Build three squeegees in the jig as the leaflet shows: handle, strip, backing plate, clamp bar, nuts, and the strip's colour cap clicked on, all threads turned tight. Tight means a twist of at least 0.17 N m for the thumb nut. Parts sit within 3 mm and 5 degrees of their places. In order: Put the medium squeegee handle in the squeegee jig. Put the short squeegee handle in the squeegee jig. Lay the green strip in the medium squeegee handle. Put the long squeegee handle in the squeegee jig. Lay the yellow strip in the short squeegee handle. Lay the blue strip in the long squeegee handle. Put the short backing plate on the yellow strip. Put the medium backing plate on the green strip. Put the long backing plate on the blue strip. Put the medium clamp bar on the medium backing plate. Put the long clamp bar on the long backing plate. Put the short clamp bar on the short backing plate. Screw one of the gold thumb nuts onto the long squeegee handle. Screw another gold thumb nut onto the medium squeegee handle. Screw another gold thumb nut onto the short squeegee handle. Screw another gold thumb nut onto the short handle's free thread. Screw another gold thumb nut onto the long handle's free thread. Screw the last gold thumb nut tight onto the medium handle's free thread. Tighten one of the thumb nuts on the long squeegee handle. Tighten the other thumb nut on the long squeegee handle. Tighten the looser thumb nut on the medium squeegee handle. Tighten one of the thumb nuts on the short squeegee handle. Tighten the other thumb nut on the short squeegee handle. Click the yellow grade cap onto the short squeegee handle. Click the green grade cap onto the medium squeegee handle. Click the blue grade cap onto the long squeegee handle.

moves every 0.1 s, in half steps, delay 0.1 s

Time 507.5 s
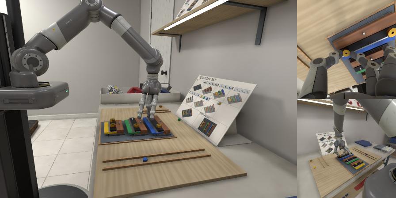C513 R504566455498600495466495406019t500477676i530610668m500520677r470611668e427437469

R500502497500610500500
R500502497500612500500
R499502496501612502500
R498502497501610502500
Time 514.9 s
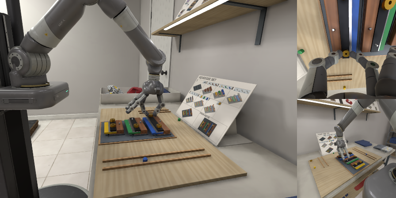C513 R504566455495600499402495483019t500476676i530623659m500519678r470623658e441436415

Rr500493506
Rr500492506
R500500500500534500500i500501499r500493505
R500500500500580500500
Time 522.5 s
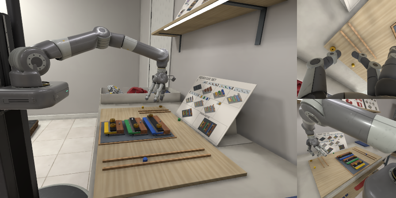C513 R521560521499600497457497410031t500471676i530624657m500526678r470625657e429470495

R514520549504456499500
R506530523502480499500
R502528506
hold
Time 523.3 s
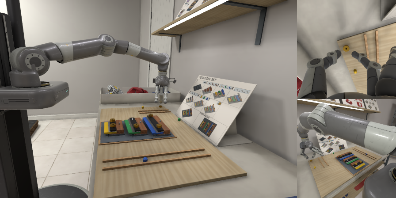C513 R524566533500600498491498400031t500471676i530625657m500526678r470624657e435479494

hold
R502512499
R502526499
R502532499
R502530499
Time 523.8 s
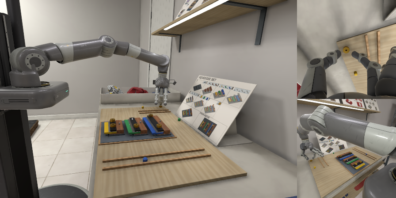C513 R524570533500600498491498400031t500471676i530625657m500526678r470624657e436480494

R500524500502500499500
R499520498
hold
R500502500
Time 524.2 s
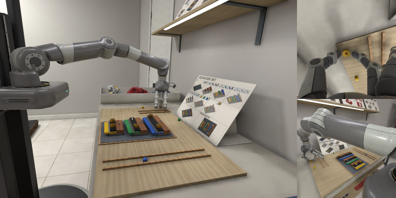C513 R524575533500600499491499400031t500471676i530625657m500526678r470624657e436482495

R500500500
hold
Rt500501500m500496500
Rm500495500
Rm500495500
Rm500495500
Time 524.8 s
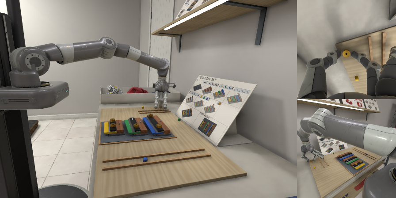C513 R524575533500600499491499400029t500472676i530625657m500524678r470625657e436483495

Rm500495500
Rm500495500
Rm500495500
Rm500499500
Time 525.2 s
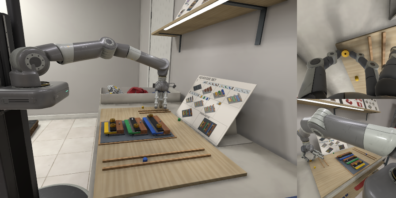C513 R524575533500600499491499400023t500472676i530625657m500518678r470625657e436483495

Rt500504499i500497502m500496498r500498502
Rt500505499i500493506m500495498r500493506
Rt500506499i500493506m500494498
Ri500492506r500492506
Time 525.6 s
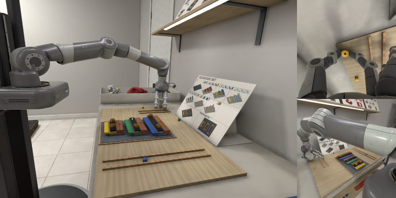C513 R524575533500600499491499400021t500472676i530622659m500517678r470623659e436483495

Ri500492506r500492506
Ri500492506r500492506
Ri500493505r500492505
Ri500493504
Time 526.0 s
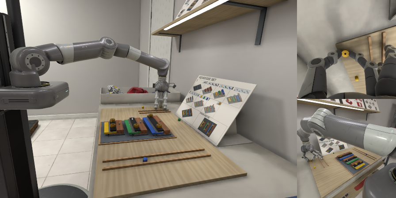C513 R524575533500600499491499400020t500473676i530613666m500517678r470613666e436483495

hold
Ri500497502r500498501
R500498500
R500488500
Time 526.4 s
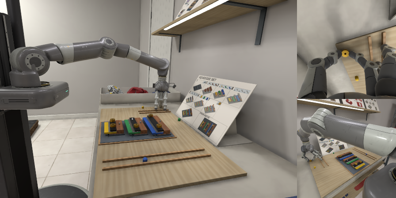C513 R524575533500600499491499400020t500474676i530606671m500517678r470607670e436483495

R500472500
R500450500
R497440492500490500500
R488444477500464500500
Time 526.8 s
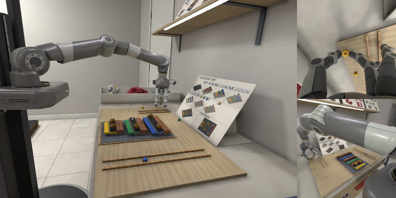C513 R524567533500600499492499400020t500474676i530605671m500517678r470606670e436480494

R482458461500440500500e476438495
R478478452498424501500
R474496447498416501500
R473500446498414501500
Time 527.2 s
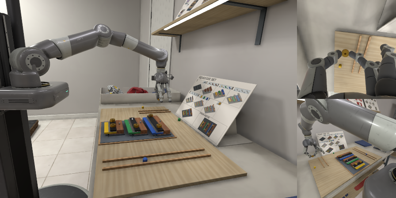C513 R520560524501600499540499408020t500474676i530605671m500517678r470606670e431466492

R473498446498414501500
R473498446500414500500
R474498447500416500500
R475498444498416501500
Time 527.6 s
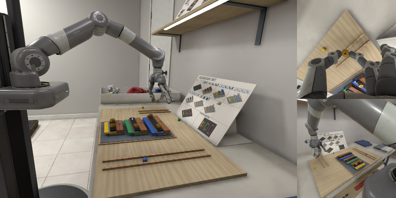C513 R514560512502600500588498453020t500474676i530605671m500517678r470606670e428452485

R475500444498414501500
R473500446500414500500
R473498446500414500500
R476498446498414501500e497466455
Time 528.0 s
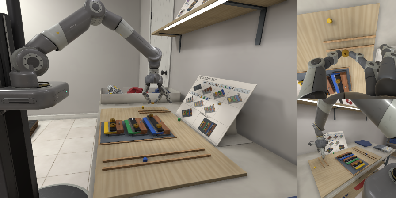C513 R508560499502600501598498518020t500474676i530605671m500517678r470606670e427441474

R476500446498416501500
R474500447498416501500
R475498444500414500500
R475498444500414500500
